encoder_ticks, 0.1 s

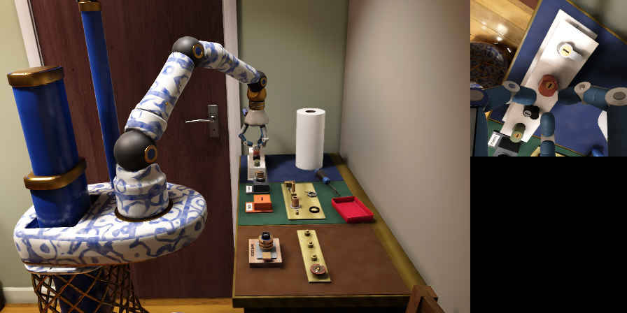R joints -63 42 -15 78 13 61 45, 386 444 81, -1 2 -100, 100 0 -1, 28, tips 0 -24 132, 19 10 132, -19 10 132. Torso joints 459. Base. Camera 368 -919 554, -5 93 -35, 100 4 -4
1336,2525,1877,2937,2192,2744,2560,28,0,-24,132,19,10,132,-19,10,132,459,0,0,2048

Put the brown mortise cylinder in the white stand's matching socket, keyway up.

1342,2465,1868,2955,2175,2790,2553,50,0,-34,135,30,17,135,-29,17,135,459,0,0,2048
